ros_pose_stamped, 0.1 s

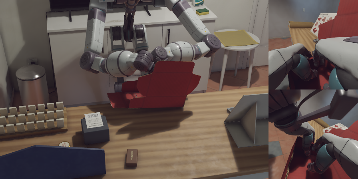R 784 76 841, 8 15 -98, 20 97 17, 52, tips 22 22 153, 30 94 154, 6 95 155. L 774 123 813, 58 -13 -80, -21 -98 0, 25, tips 22 -36 153, 30 -81 154, 5 -80 155. Base. Camera 2344 -413 1902, -83 15 -54, 18 98 0
right_pose: {position: {x: 0.7839, y: 0.0758, z: 0.8411}, orientation: {x: 0.102, y: 0.991, z: 0.081, w: 0.033}}
right_gripper: {position: 0.0524}
right_thumb: {thumb_x: 0.0215, thumb_y: 0.0217, thumb_z: 0.1532}
right_index: {index_x: 0.0304, index_y: 0.0942, index_z: 0.1539}
right_middle: {middle_x: 0.0057, middle_y: 0.0949, middle_z: 0.1545}
left_pose: {position: {x: 0.7736, y: 0.1229, z: 0.8130}, orientation: {x: 0.944, y: -0.102, z: 0.312, w: 0.034}}
left_gripper: {position: 0.0248}
left_thumb: {thumb_x: 0.0215, thumb_y: -0.0355, thumb_z: 0.1532}
left_index: {index_x: 0.0298, index_y: -0.0809, index_z: 0.1543}
left_middle: {middle_x: 0.0055, middle_y: -0.0805, middle_z: 0.1547}
base: {forward: 0.0000, left: 0.0000, turn_left: 0.000}

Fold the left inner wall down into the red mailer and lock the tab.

right_pose: {position: {x: 0.7837, y: 0.0766, z: 0.8403}, orientation: {x: 0.102, y: 0.991, z: 0.080, w: 0.033}}
right_gripper: {position: 0.0532}
right_thumb: {thumb_x: 0.0216, thumb_y: 0.0218, thumb_z: 0.1532}
right_index: {index_x: 0.0307, index_y: 0.0958, index_z: 0.1540}
right_middle: {middle_x: 0.0057, middle_y: 0.0958, middle_z: 0.1548}
left_pose: {position: {x: 0.7736, y: 0.1220, z: 0.8138}, orientation: {x: 0.944, y: -0.103, z: 0.312, w: 0.035}}
left_gripper: {position: 0.0232}
left_thumb: {thumb_x: 0.0218, thumb_y: -0.0361, thumb_z: 0.1533}
left_index: {index_x: 0.0299, index_y: -0.0775, index_z: 0.1532}
left_middle: {middle_x: 0.0055, middle_y: -0.0803, middle_z: 0.1546}
base: {forward: -0.0001, left: 0.0000, turn_left: 0.000}
